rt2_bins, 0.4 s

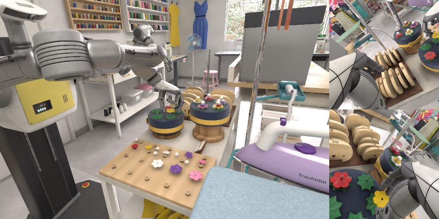R 567 227 142, -1 0 -100, 86 51 -1, 34, tips 14 25 134, 26 76 136, 7 76 135, -11 47 60. L 402 502 270, 0 0 -100, -100 0 0, 104, tips 9 10 133, 25 -112 135, 6 -113 135, -11 -113 131. Base. Camera 831 -468 452, -36 85 -38, 93 37 -5

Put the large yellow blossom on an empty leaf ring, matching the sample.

0 128 128 127 128 127 130 207 127 128 128 128 128 128 128 128 128 128 128 128 128 128 128 128 128 128 0 128 128 128 128 128 128 128 128 128 128 128 128 128 128 128
